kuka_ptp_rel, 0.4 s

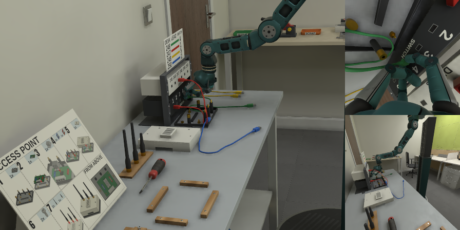R joints -25 31 51 1 -79 1, 588 236 864, 62 28 -73, 67 28 68, 23, tips 0 30 106, 13 7 148, -13 7 147. Torso joints 792. Base. Camera -857 1804 1556, 66 -67 -34, -73 -68 -8

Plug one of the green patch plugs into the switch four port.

PTP_REL {A1 0.01, A2 -4.12, A3 8.02, A4 -0.02, A5 -3.70, A6 0.03}
GRIP(7.2)
SET_thumb({thumb_x 0.0, thumb_y -0.6, thumb_z -1.3})
